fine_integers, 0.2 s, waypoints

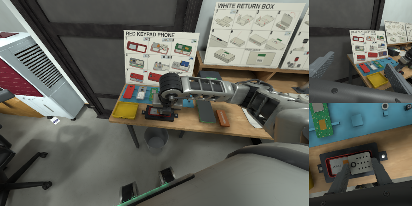R 368 -169 850, 26 -13 -96, -42 -91 0, 47. L 428 281 1085, 59 -80 -7, -80 -58 -13, 110. Base. Camera 113 -25 1247, 61 -21 -77, -33 -95 0
36840,-16864,85017,29714,-6579,4401,4726,42835,28101,108489,17017,-10017,16951,11000,0,0,0

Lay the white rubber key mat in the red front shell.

36874,-16939,84823,29719,-6713,4403,4442,42836,28100,108483,17017,-10018,16951,11000,-13,1,0
